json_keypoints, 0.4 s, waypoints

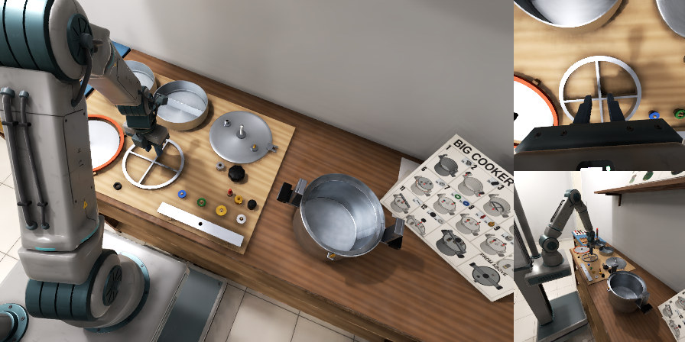R 443 136 849, -1 0 -100, -1 -100 0, 28. Base. Camera 100 -247 1626, 46 7 -88, 36 -93 11
{"arm": {"points": [443.4, 136.1, 968.8, 442.8, 160.0, 848.8, 442.6, 112.2, 848.8]}, "base": [0.0, 0.0, 0.000]}

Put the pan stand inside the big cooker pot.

{"arm": {"points": [440.7, 136.3, 924.0, 440.1, 160.2, 804.0, 439.8, 112.4, 804.0]}}
